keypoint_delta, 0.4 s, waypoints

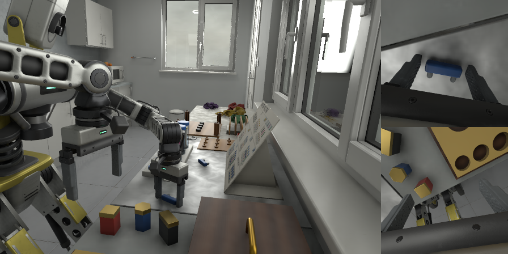R -185 239 488, 0 100 0, -44 0 -90, 110. L -54 407 722, 0 100 0, -81 0 59, 75. Base. Camera 420, 1 24 97, 100 -3 0

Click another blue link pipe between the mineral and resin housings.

L500492501522500482477501515 B500500500
